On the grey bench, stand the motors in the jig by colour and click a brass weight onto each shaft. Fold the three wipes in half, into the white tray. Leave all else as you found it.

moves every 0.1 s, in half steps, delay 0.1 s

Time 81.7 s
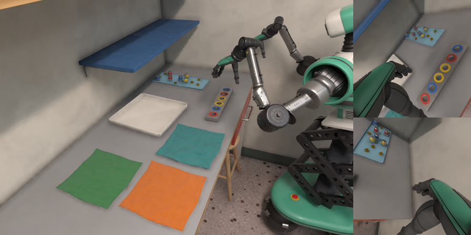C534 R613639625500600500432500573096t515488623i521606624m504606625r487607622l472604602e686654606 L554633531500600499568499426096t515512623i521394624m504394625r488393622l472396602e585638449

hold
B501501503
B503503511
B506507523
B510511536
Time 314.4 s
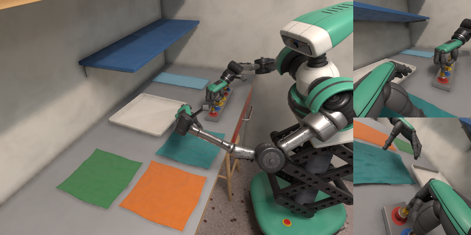C534 R538669529483597483411478460000t521544580i517548625m506544574r490540566l478539559e621653609 L513661487543574552541535416096t515512623i521394624m504394625r488393622l472396602e576659419

R500508500
R500508500
R502508500
R502510500
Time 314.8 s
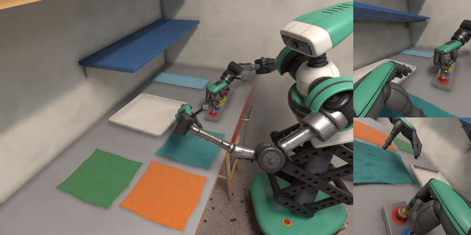C534 R538670529483597483411477460000t521544580i517548625m506544574r490540566l478539559e622653609 L513660487543574552541535416096t515512623i521394624m504394625r488393622l472396602e576659419

R500512500
hold
hold
R502514500
hold
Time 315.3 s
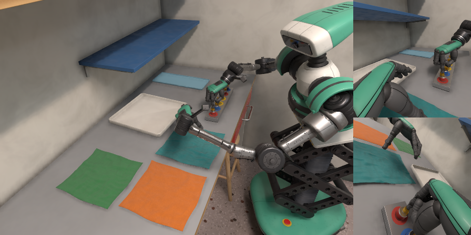C534 R538670529482597483411477460000t521544580i517548625m506544574r490540566l478539559e622653609 L513660487543574552541535416096t515512623i521394624m504394625r488393622l472396602e576659419

R502516500
R500518500
hold
hold
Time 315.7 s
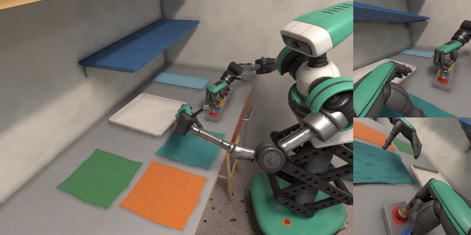C534 R538670529482597483412476460000t521544580i517548625m506544574r490540566l478539559e622653609 L513660487543574552541535416096t515512623i521394624m504394625r488393622l472396602e576659419

hold
hold
R502518500
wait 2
R500512500
R500506500i500499500
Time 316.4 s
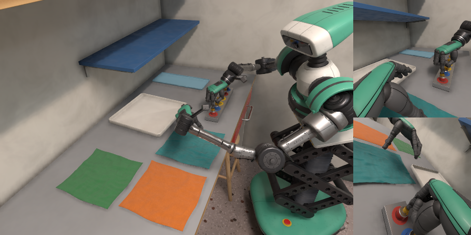C534 R538670529482597483412476460000t521544580i517548625m506544574r490540566l478539559e622653609 L513660487543574552541535416096t515512623i521394624m504394625r488393622l472396602e576659419

R500498500
R500490502
R502482506
R507478512
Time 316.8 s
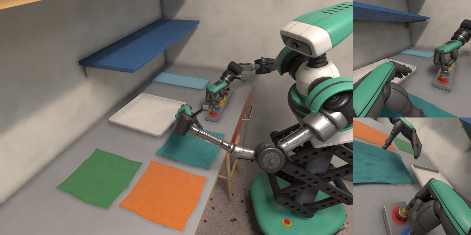C534 R538669529483597483411478460000t521544580i517547624m506544574r490540566l478539559e621652609 L513661487543574552541535416096t515512623i521394624m504394625r488393622l472396602e576659419

R514484525
R519490539i500501500
R523498551
R523502551
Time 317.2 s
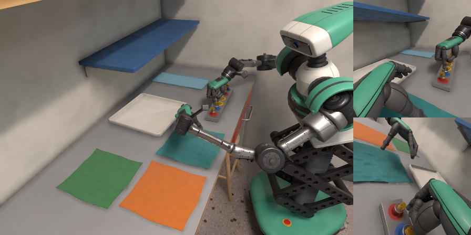C534 R540666535483597483411477460000t521544580i518546624m506544574r490540566l478539559e629643614 L513660487543574552541535416096t515512623i521394624m504394625r488393622l472396602e576659419

R519506541e550416527
R512508525e531432516
R507510512e514462507
R502508504
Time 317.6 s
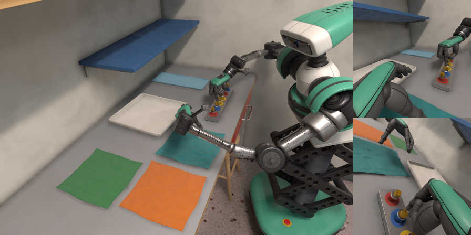C534 R544667542483597483411478460000t521544580i518545624m506544574r490540566l478539559e636629618 L513660487543574552541535416096t515512623i521394624m504394625r488393622l472396602e576659419

hold
R500500500
hold
hold
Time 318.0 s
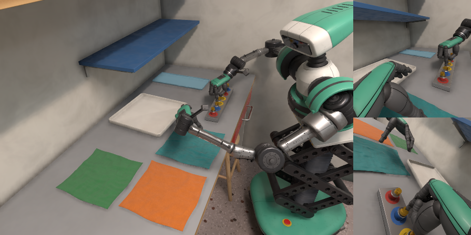C534 R544668542483597483411478460000t521544580i518545624m506544574r490540566l478539559e636629618 L513660487543574552541535416096t515512623i521394624m504394625r488393622l472396602e576659419

R500504498
R498506498
R498508498
R500506500
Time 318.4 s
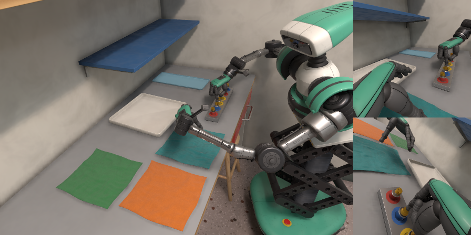C534 R543669542483597483411478460000t521544580i518545624m506544574r490540566l478539559e636631618 L513660487543574552541535416096t515512623i521394624m504394625r488393622l472396602e576659419

R502508500
R502506500
R500506500
R500510500
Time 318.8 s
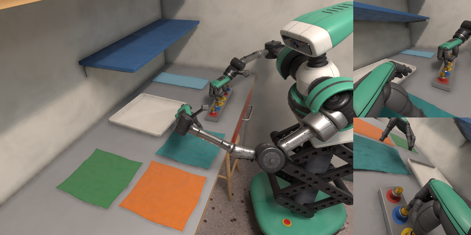C534 R544670542483597483411477460000t521544580i518545624m506544574r490540566l478539559e636631618 L513660487543574552541535416096t515512623i521394624m504394625r488393622l472396602e576659419

hold
Ri499505502
R500510500500500498500i499506502
Ri499503501
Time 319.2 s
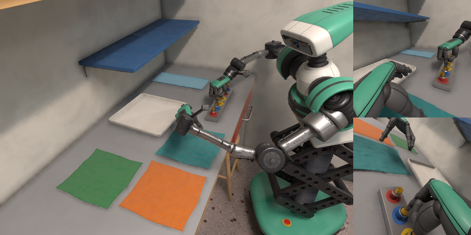C534 R543670542482597483411477460000t521544580i518546624m506544574r490540566l478539559e636631618 L513660487543574552541535416096t515512623i521394624m504394625r488393622l472396602e576659419

Ri499504501
hold
R502512502
R502514502
R502516500i499505502
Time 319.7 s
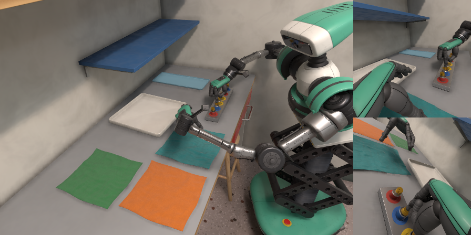C534 R544670542482597483411477460000t521544580i518545624m506544574r490540566l478539559e636631618 L513660487543574552541535416096t515512623i521394624m504394625r488393622l472396602e576659419

R500516500i499505502
Ri499506502
Ri499507502
hold
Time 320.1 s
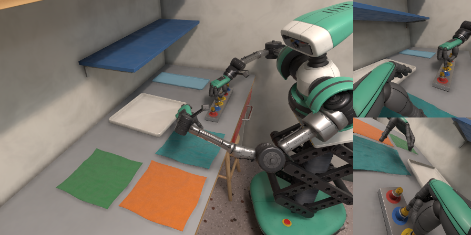C534 R543670542482597483412476460000t521544580i518546624m506544574r490540566l478539559e636631618 L513660487543574552541535416096t515512623i521394624m504394625r488393622l472396602e576659419

hold
R502520502i499505502
Ri499506502
R502522502
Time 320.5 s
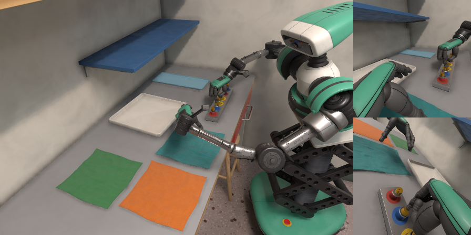C534 R543670542482597483412476460000t521544580i517546624m506544574r490540566l478539559e636631618 L513660487543574552541535416096t515512623i521394624m504394625r488393622l472396602e576659419

R500524500
Ri499505502
Ri499506502
Ri499506502
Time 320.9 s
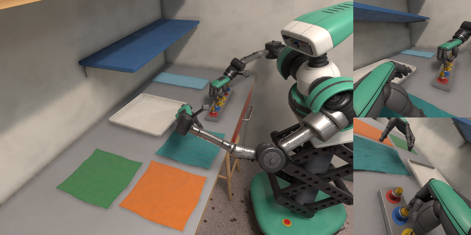C534 R543670542482597483412476460000t521544580i518546624m506544574r490540566l478539559e636632618 L513660487543574552541535416096t515512623i521394624m504394625r488393622l472396602e576659419

R502522502
hold
hold
R502524500
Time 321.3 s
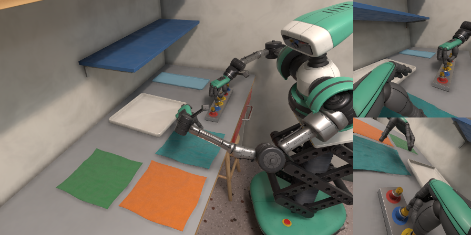C534 R543670542482597483412476460000t521544580i518546624m506544574r490540566l478539559e636631618 L513660487543574552541535416096t515512623i521394624m504394625r488393622l472396602e576659419

R502526500
hold
R502528502
hold
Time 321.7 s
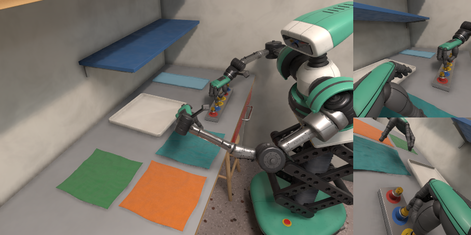C534 R543670542481597483412476460000t521544580i518546624m506544574r490540566l478539559e636631618 L513660487543574552541535416096t515512623i521394624m504394625r488393622l472396602e576659419

Ri499507502
hold
hold
R502524500i498508503
R502518500i498509503
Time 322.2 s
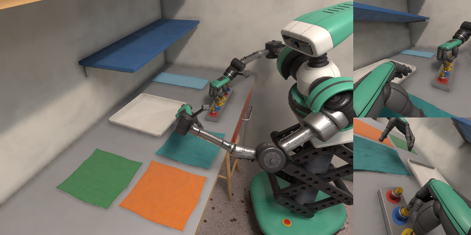C534 R543670542481597482412476460000t521544580i518546623m506544574r490540566l478539559e636631618 L513660487543574552541535416096t515512623i521394624m504394625r488393622l472396602e576659419

R502514500i499507502
R500508500i499506501
R498504500i499507502
R500500500i499508502
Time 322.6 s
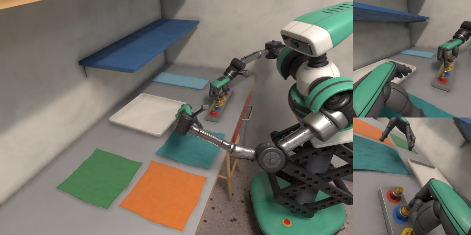C534 R544670542483597483411477460000t521544580i518546624m506544574r490540566l478539559e636632618 L513660487543574552541535416096t515512623i521394624m504394625r488393622l472396602e576659419

R500496500
R500492500i499507502
R500490500i499502501
R500490500i500499500
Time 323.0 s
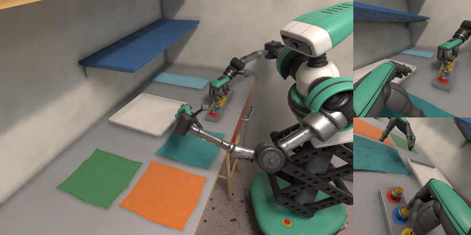C534 R543669542483597483411478460000t521544580i517551626m506544574r490540566l478539559e636631618 L513660487543574552541535416096t515512623i521394624m504394625r488393622l472396602e576659419

Ri501496499
hold
hold
hold
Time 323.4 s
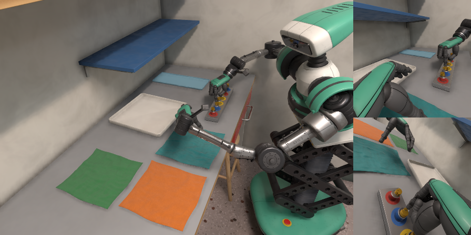C534 R543668542483597483411478460000t521544580i518548625m506544574r490540566l478539559e635631618 L513660487543574552541535416096t515512623i521394624m504394625r488393622l472396602e576659419

hold
hold
R500502500
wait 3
R500498494
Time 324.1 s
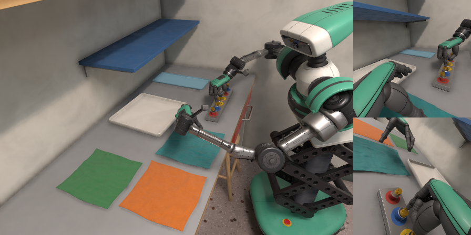C534 R543669542483597483411478460000t521544580i518548625m506544574r490540566l478539559e635631618 L513660487543574552541535416096t515512623i521394624m504394625r488393622l472396602e576659419

R495496484
R490494471
R485496461
R485500455
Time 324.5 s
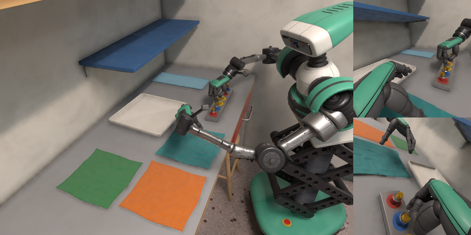C534 R542668537483597483411478460000t521544580i518548625m506544574r490540566l478539559e630643615 L513660487543574552541535416096t515512623i521394624m504394625r488393622l472396602e576659419

R485502455
R490502465
R495502478
hold
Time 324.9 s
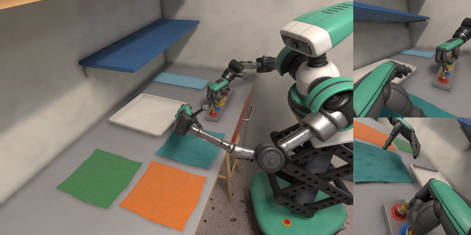C534 R539668530483597483411478460000t521544580i518548625m506544574r490540566l478539559e623652609 L513660487543574552541535416096t515512623i521394624m504394625r488393622l472396602e576659419

R500502498
hold
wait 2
R500502500
R500504500
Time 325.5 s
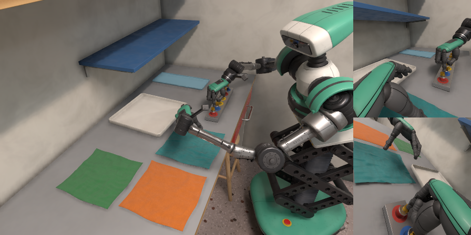C534 R539668529483597483411478460000t521544580i518548625m506544574r490540566l478539559e623652609 L513660487543574552541535416096t515512623i521394624m504394625r488393622l472396602e576659419

R500506500
R500504500
R500506500
R500506500
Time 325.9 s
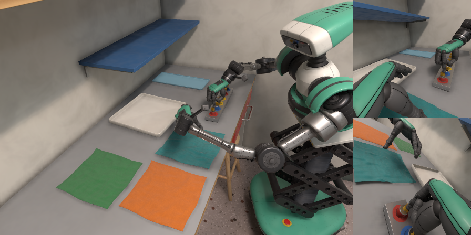C534 R539670529483597483411478460000t521544580i518548625m506544574r490540566l478539559e623652609 L513661487543574552541535416096t515512623i521394624m504394625r488393622l472396602e576659419

R502508500
R502510500
R502514500i499500500
R500518500
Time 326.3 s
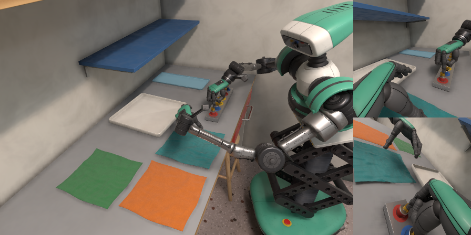C534 R539670529482597483411477460000t521544580i517548625m506544574r490540566l478539559e624652609 L513660487543574552541535416096t515512623i521394624m504394625r488393622l472396602e576659419

R500520500500500498500
R500522502
R500524502
hold
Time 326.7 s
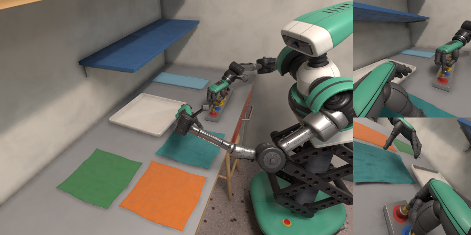C534 R539670529481597482412475460000t521544580i517548624m506544574r490540566l478539559e624652609 L513660487543574552541535416096t515512623i521394624m504394625r488393622l472396602e576659419

hold
R500520502
R500514502
R500508502
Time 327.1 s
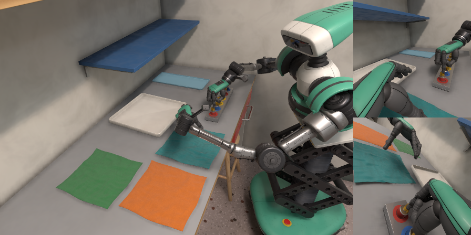C534 R539670529482597482412476460000t521544580i517548625m506544574r490540566l478539559e624652609 L513660487543574552541535416096t515512623i521394624m504394625r488393622l472396602e576659419

R500502500
R500498500
R500494500
R500490500
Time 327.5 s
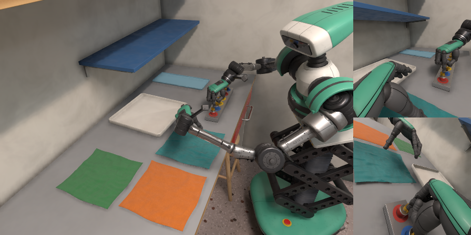C534 R539669529483597482411477460000t521544580i517548625m506544574r490540566l478539559e623652609 L513661487543574552541535416096t515512623i521394624m504394625r488393622l472396602e576659419

R500488500
hold
hold
hold
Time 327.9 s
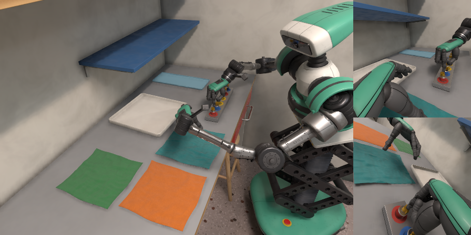C534 R539668529483597483411477460000t521544580i517548625m506544574r490540566l478539559e623652609 L513660487543574552541535416096t515512623i521394624m504394625r488393622l472396602e576659419

R505498510
R509496519
R516494535
R521494545
R519496543
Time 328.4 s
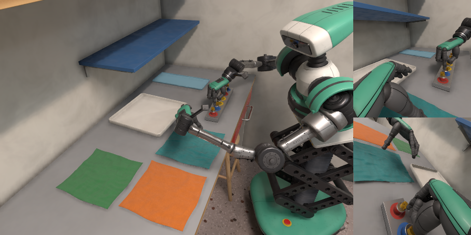C534 R541667534483597483411477460000t521544580i517548625m506544574r490540566l478539559e630644614 L513660487543574552541535416096t515512623i521394624m504394625r488393622l472396602e576659419

R516498535
R512498531e533424520
R514498527e531440512
R516498527e536502500
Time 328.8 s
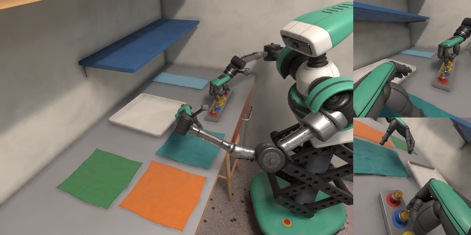C534 R544667542483597483411477460000t521544580i517548625m506544574r490540566l478539559e637630618 L513661487543574552541535416096t515512623i521394624m504394625r488393622l472396602e576659419

R518500535500498500500e547558489
R519502547
R519504551
R517504543
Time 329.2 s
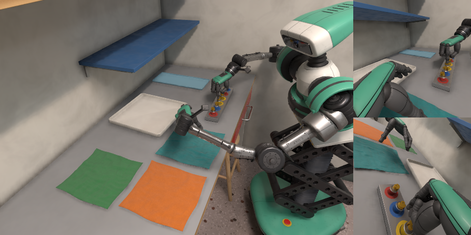C534 R548667550483597483411477460000t521544580i517548625m506544574r490540566l478539559e647643615 L513661487543574552541535416096t515512623i521394624m504394625r488393622l472396602e576659419

R514506529
R509506517
hold
R500500502
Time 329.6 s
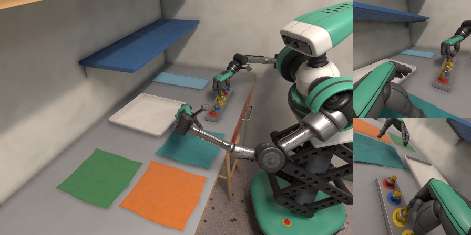C534 R550669556483597483411478460000t521544580i517548625m506544574r490540566l478539559e651648612 L513660487543574552541535416096t515512623i521394624m504394625r488393622l472396602e576659419

hold
hold
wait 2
R500498498
hold
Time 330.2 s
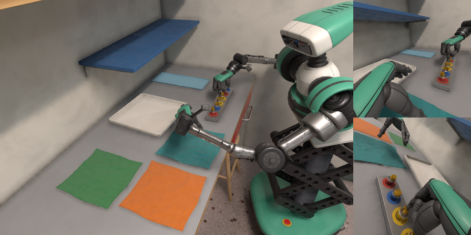C534 R550669556484597483411478460000t521544580i517548625m506544574r490540566l478539559e651648613 L513661487543574552541535416096t515512623i521394624m504394625r488393622l472396602e576659419

hold
R500498500
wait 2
R500502506
R503506510
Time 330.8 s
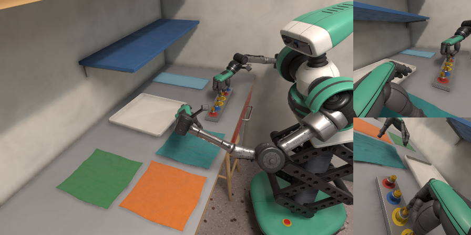C534 R550668556484597483411478460000t521544580i517548625m506544574r490540566l478539559e651648613 L513661487543574552541535416096t515512623i521394624m504394625r488393622l472396602e576659419

R503506508
R502506502
R500506500
R500508500
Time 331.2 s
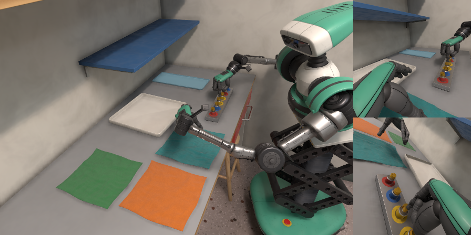C534 R550670557484597483411478460000t521544580i517548625m506544574r490540566l478539559e652649612 L513661487543574552541535416096t515512623i521394624m504394625r488393622l472396602e576659419

R500508500
R500508500
R502508500
R502512500
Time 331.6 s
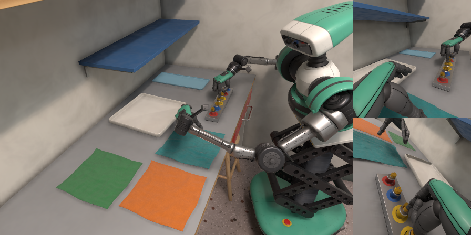C534 R550670557483597483411477460000t521544580i517548625m506544574r490540566l478539559e653649612 L513660487543574552541535416096t515512623i521394624m504394625r488393622l472396602e576659419

hold
R500514500
R500512500500500498500
hold
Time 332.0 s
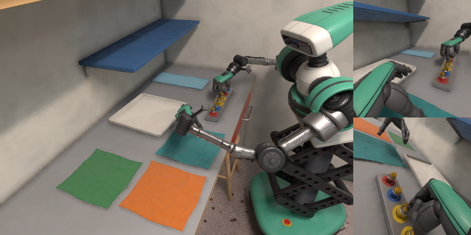C534 R550671557483597483411477460000t521544580i517548625m506544574r490540566l478539559e653650612 L513660487543574552541535416096t515512623i521394624m504394625r488393622l472396602e576659419

hold
R500508500
R500502500
R500498500
R500494500
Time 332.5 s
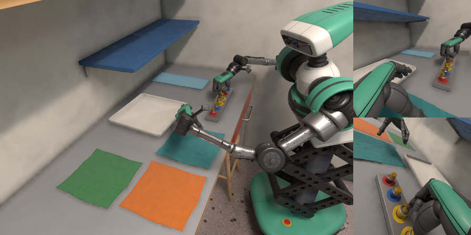C534 R550671557483597483411478460000t521544580i517548625m506544574r490540566l478539559e652649612 L513661487543574552541535416096t515512623i521394624m504394625r488393622l472396602e576659419

R502490500
R502490500
R500492500
R500494500
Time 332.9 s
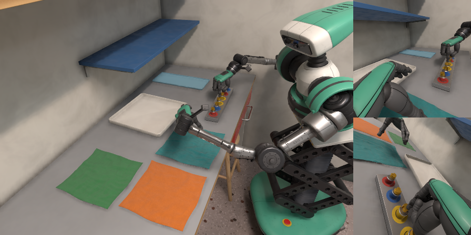C534 R550669557483597483411478460000t521544580i517548625m506544574r490540566l478539559e652649612 L513660487543574552541535416096t515512623i521394624m504394625r488393622l472396602e576659419

R500496500
hold
hold
hold
R505498508
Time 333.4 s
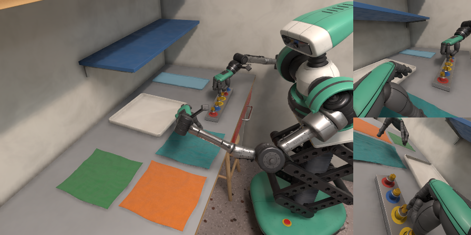C534 R550669557484597483411478460000t521544580i517548625m506544574r490540566l478539559e652649612 L513660487543574552541535416096t515512623i521394624m504394625r488393622l472396602e576659419

R509494517
R514494533
R519494543
R521500547
